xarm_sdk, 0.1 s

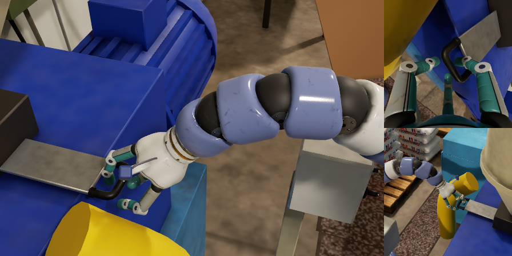R 544 686 1350, 39 54 -75, 92 -29 27, 35, tips 0 -27 146, 20 11 146, -22 13 146. Camera 45 801 1935, 67 -33 -67, -45 -89 -1
arm.set_servo_cartesian([544.3, 685.5, 1350.1, 160.3, -37.7, 84.7])
arm.set_gripper_position(207)
arm.move_thumb(0.0, -26.9, 146.2)
arm.move_index(20.0, 11.2, 146.4)
arm.move_middle(-22.4, 13.5, 146.3)

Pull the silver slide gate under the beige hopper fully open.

arm.set_servo_cartesian([545.6, 686.9, 1348.8, 160.3, -37.8, 84.7])
arm.set_gripper_position(157)
arm.move_thumb(0.0, -22.9, 146.2)
arm.move_index(15.5, 9.3, 146.5)
arm.move_middle(-18.4, 10.4, 146.3)
